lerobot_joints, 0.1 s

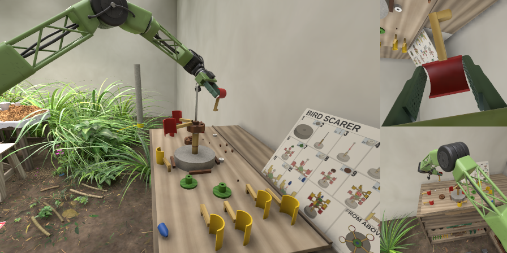R joints -8 51 67 -57 71 -79, 1082 -48 259, 15 -77 -61, 94 30 -14, 57. Torso joints 591. Base. Camera 433 -738 413, 54 78 -32, 83 -56 3
{"j1.pos": -8.0, "j2.pos": 51.3, "j3.pos": 67.1, "j4.pos": -56.7, "j5.pos": 70.6, "j6.pos": -78.6, "grip.pos": 54, "t1.pos": 591.2, "forward.pos": 0.0, "left.pos": 0.0, "turn_left.pos": 0.0}

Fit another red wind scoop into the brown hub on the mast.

{"j1.pos": -8.5, "j2.pos": 51.0, "j3.pos": 72.2, "j4.pos": -64.9, "j5.pos": 75.5, "j6.pos": -90.5, "grip.pos": 46, "t1.pos": 591.2, "forward.pos": 0.0, "left.pos": 0.1, "turn_left.pos": 0.0}
